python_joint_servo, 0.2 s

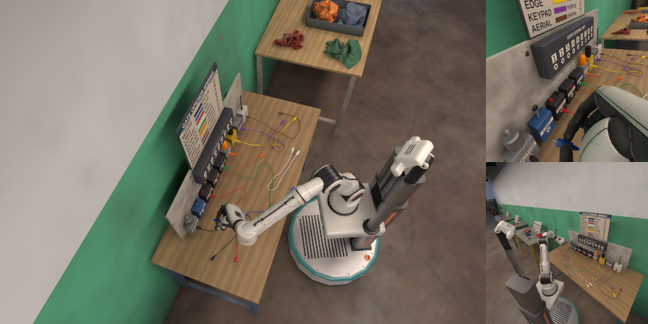R joints -26 27 83 -74 85 135, 748 125 221, 63 -3 -78, -19 -98 -12, 0, tips 24 51 155, 26 78 157, 9 64 89, -14 61 79, -31 59 72. Torso joints 466. Base. Camera 560 721 1819, 2 -50 -87, -100 5 -5
arm.servo_j([-0.462, 0.476, 1.449, -1.291, 1.484, 2.362])
arm.gripper.move(0.000)
arm.move_thumb(0.024, 0.051, 0.155)
arm.move_index(0.026, 0.078, 0.157)
arm.move_middle(0.009, 0.064, 0.089)
arm.move_ring(-0.014, 0.061, 0.079)
arm.move_little(-0.031, 0.059, 0.072)
torso.move(0.466)
base.move(0.000, 0.000, 0.000)

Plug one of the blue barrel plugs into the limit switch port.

arm.servo_j([-0.421, 0.559, 1.450, -1.294, 1.488, 2.363])
arm.move_thumb(0.026, 0.063, 0.150)
arm.move_index(0.028, 0.066, 0.150)
arm.move_ring(-0.014, 0.060, 0.079)
